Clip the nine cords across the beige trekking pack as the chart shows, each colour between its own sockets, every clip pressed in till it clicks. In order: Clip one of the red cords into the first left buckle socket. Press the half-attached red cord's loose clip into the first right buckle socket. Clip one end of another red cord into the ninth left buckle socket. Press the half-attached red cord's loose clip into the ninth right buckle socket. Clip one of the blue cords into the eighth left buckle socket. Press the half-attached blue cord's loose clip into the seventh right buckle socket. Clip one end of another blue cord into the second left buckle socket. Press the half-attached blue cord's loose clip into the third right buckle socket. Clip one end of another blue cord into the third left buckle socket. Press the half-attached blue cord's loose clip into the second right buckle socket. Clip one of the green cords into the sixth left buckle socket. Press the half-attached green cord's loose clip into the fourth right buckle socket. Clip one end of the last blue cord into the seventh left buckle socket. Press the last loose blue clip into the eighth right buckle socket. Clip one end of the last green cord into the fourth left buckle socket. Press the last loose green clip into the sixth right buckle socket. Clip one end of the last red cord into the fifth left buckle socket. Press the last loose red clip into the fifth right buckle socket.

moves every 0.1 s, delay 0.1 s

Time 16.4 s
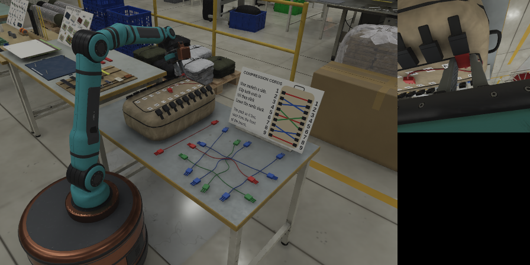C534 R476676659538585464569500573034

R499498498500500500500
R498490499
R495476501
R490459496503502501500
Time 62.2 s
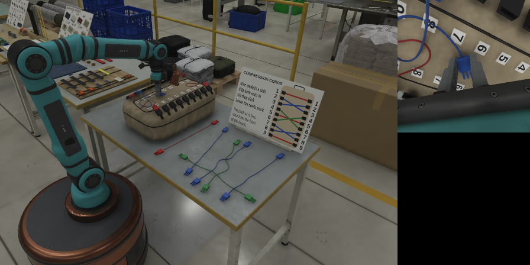C534 R449677602497600502510498599022

R512479472511532524500
R514484470511534528500
R515486469509534529500
R516490469507531529500
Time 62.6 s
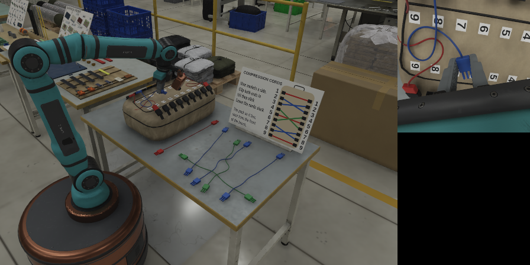C534 R452670595478596518542493591022

R516500473505523523500
R515510478503514515500
R511512485
hold
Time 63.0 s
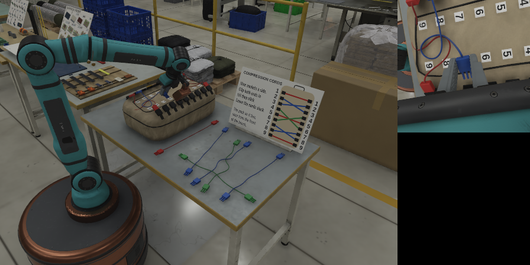C534 R457669586461586533566502575022

hold
hold
hold
R502502497500501499500
R505504495501502498500
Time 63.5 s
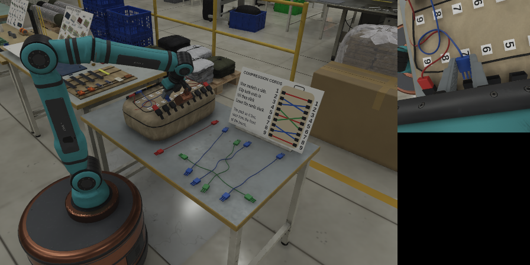C534 R459671584459585534567503574022

R507506493
R508506492
R508506492
R507506492
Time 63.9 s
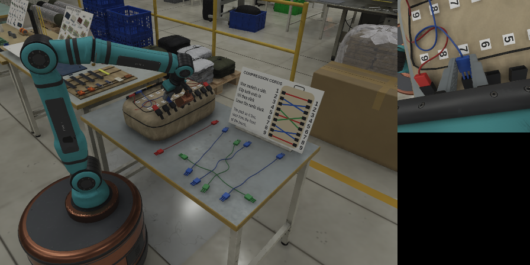C534 R461673583461585535569502573022

R508506492
R507506492
hold
hold
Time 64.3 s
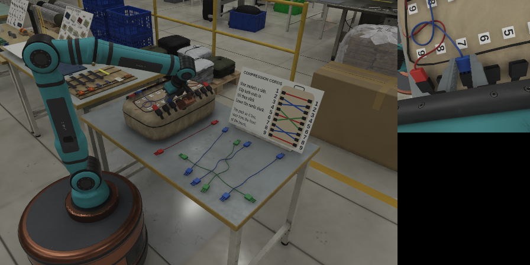C534 R463675581461585536569501573022

hold
R502502497499500499512
hold
hold
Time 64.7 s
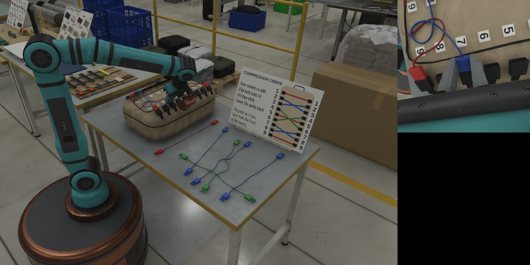C534 R463675581461585536569501573025

hold
R499496499
R503483494501499499500
R508471487502495497500
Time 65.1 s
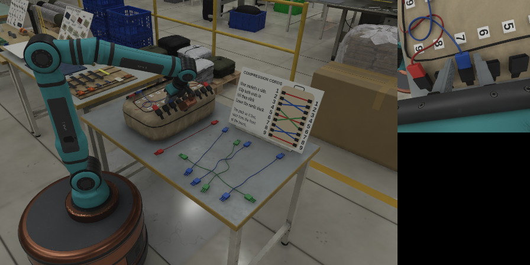C534 R464675580461585535569501573034

R514476471503484490500
R517493457505471482500
R519513447505461477500
R518525443505456475500
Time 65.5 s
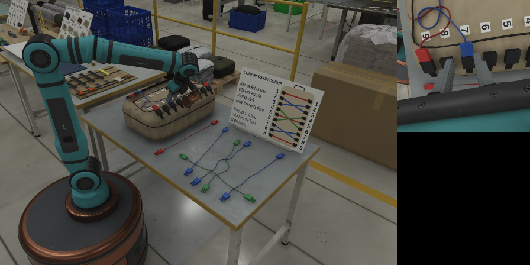C534 R468669573464587533559494581034

R518532442504453475500
R517534441503451475500
R517535441501450476500
R517535441499450477500
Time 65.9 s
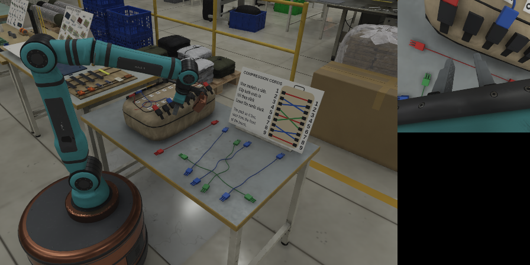C534 R474678556474594524511479597034

R517535440498449479500
R517535439496449481500
R519536434494449483500
R520538428493452485500
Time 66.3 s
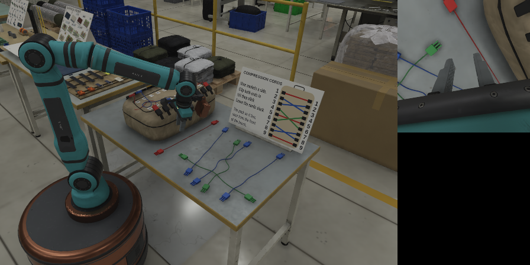C534 R480689538487598513456482588034

R522539423493459488500
R522537421494468491500
R519532429495478494500
R515525441497487496500
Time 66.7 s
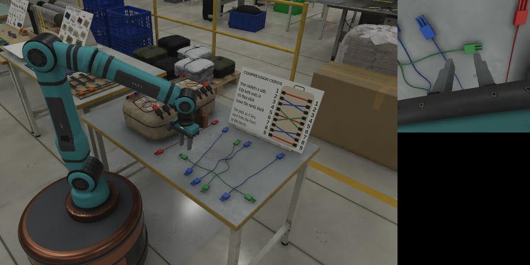C534 R487702512498600503418497557034

R509516461
hold
hold
hold
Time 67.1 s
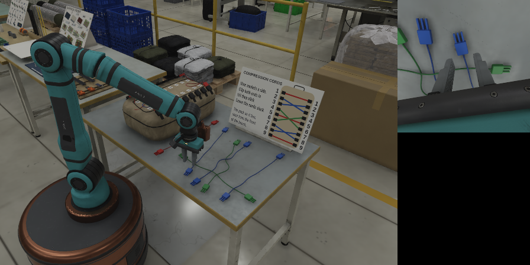C534 R491707501500600501413499550034

hold
hold
R499499500
hold
R499499501
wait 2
R499509501
R498519501499499500500
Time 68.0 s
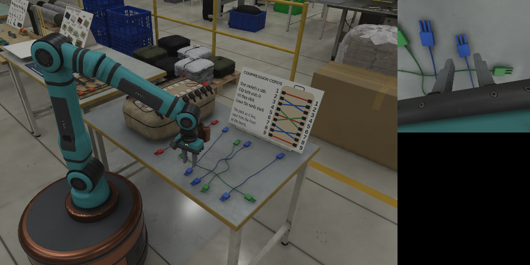C534 R491707500500600501413500550034

R498527501
R498528501
R499520501
hold
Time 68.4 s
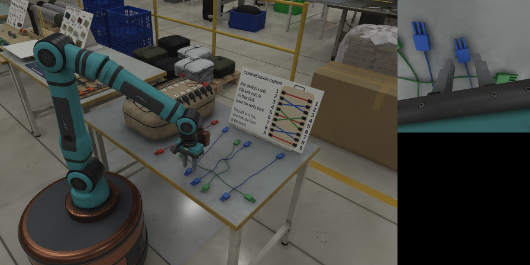C534 R491714500500600500413500549034

hold
hold
hold
R499499500500500500466
hold
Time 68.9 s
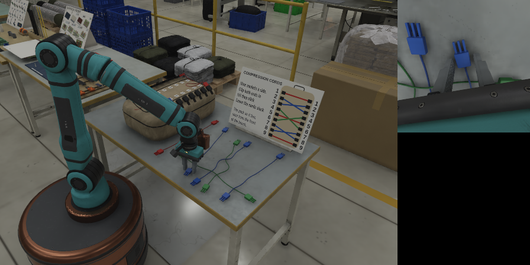C534 R491717500500600500413500549034

hold
hold
R499496501
R502484505
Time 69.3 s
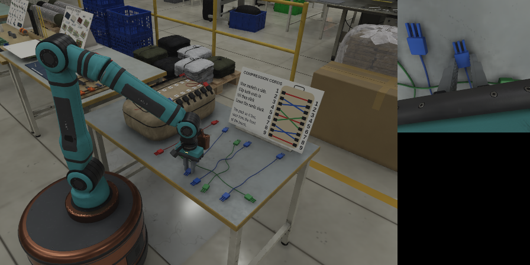C534 R491717500500600500413500549022

R505473509
R505473509
hold
hold
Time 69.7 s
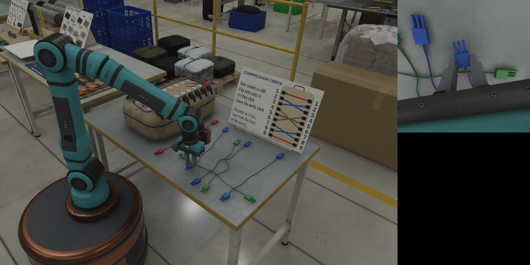C534 R492711502500600500413500549022

hold
hold
hold
R508483512
R518467525
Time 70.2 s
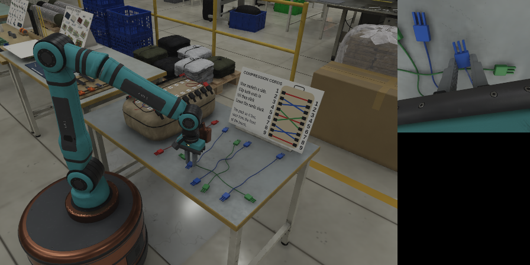C534 R492710503500600500413500549022

R529452540
R536445551
R542442559
R545441565
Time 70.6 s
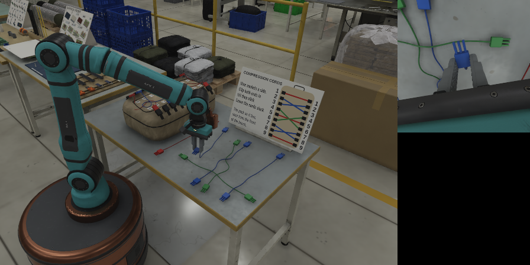C534 R501696514500600499413500549022

R546440569501500499500
R546440570
R545438572
R545435573501500498500
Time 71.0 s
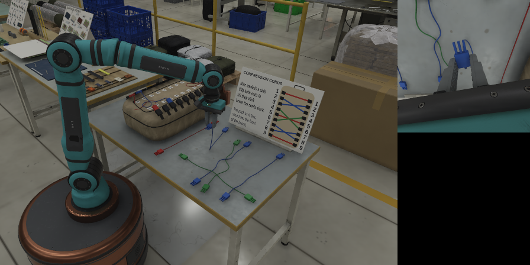C534 R517676538501600499413501549022

R543432572
R539429570501501497500
R532427564501503497500
R525426558502507496500
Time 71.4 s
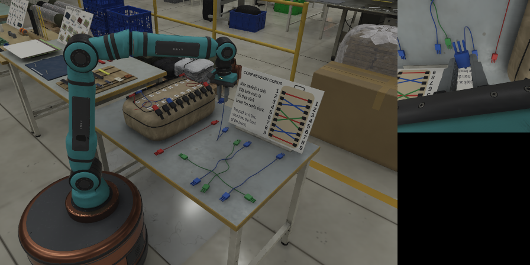C534 R530655559503600500413502550022

R515424549503512496500
R505423540503517495500
R493423529504522494500
R484422520505527493500
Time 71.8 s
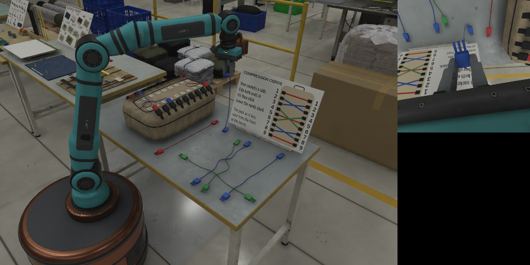C534 R533632573508600502422505563022

R477421514507533493500
R474419511509538493500
R469420511511544494500
R464420513512550495500
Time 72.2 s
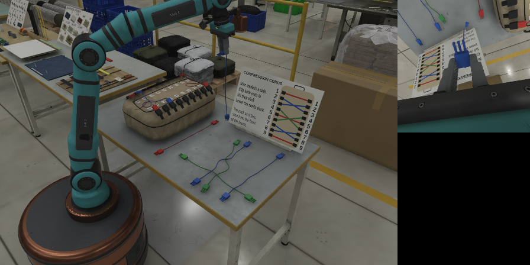C534 R526607577516599505452503588022

R456423517513554498500
R450427520514557500500
R446435524515558503500
R443443526515557505500
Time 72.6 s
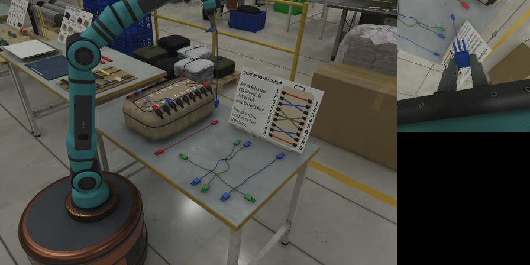C534 R514587582522597508501492600022

R441453529515556506500
R440463532514555507500
R441476536513551507500
R443489539513547507500
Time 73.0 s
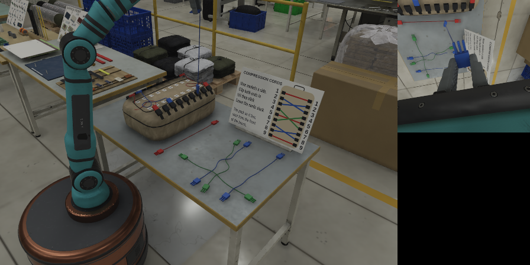C534 R496573591522597510558479579022

R449505541511541507500
R455520543510535507500
R461532545508529507500
R466540547507525507500
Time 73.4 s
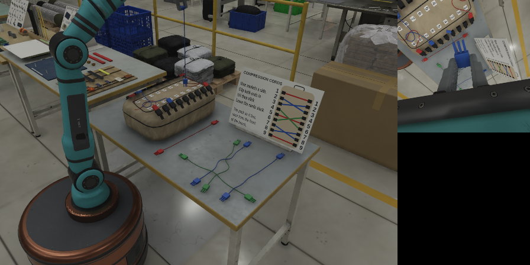C534 R481574604520597512587477544022

R469540550504520508500
R471536553501516509500
R477527560499511509500
R485519564497507509500
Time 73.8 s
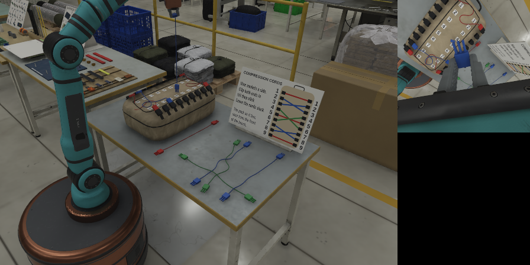C534 R471586619515598512596483523022

R496518562494502507500
R507524556491496504500
R520537547489490499500
R530549538487484494500
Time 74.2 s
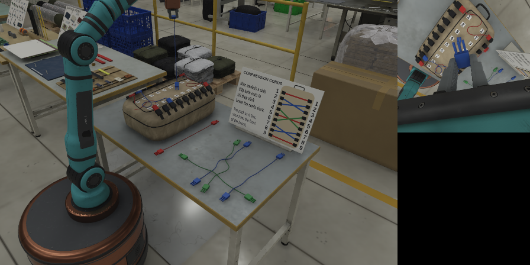C534 R470592638509599505597490522022

R538562528485479490500
R542572519482476488500
R539578511480475488500
R532581504479475489500
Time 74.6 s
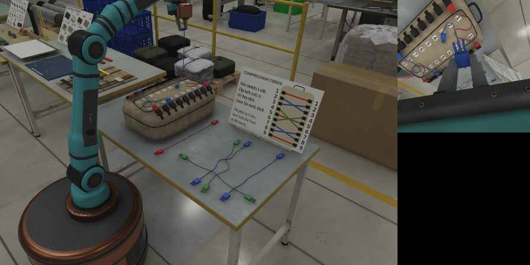C534 R483615648520597490587487547022

R520584499478477490500
R509587495478479491500
R495587492479483493500
R482584491481487495500
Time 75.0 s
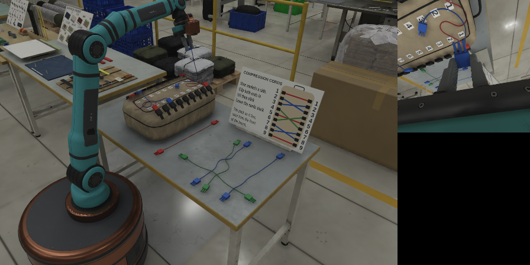C534 R488641648533591474573493568022

R472576491486493496500
R465568494491496498500
R466556497
R470544501
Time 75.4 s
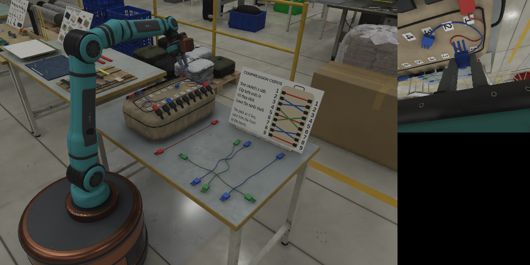C534 R480662646538585465568499573022

R479528501
R488514501
hold
hold
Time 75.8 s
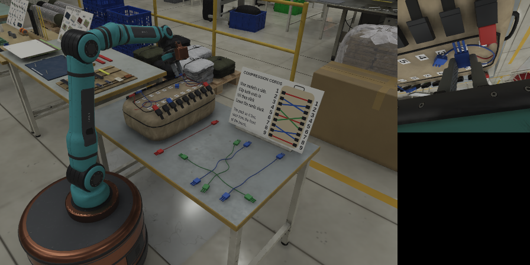C534 R474671646538585464568500573022

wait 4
R500498498
hold
hold
R497501500500501500500
R495503503
R493505505500501499500
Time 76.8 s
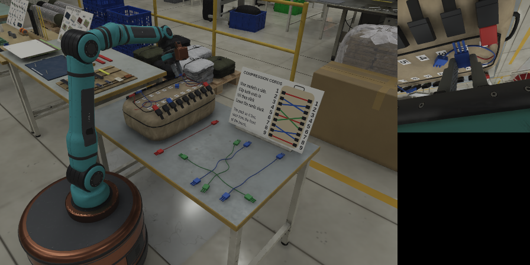C534 R474671646538585464568500573022

R492505506
R491506506
R491506506
R492506506
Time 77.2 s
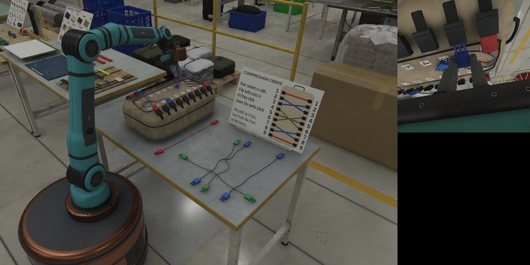C534 R472673648538585464569500572022

R492506506
hold
R496503503501500501500
hold
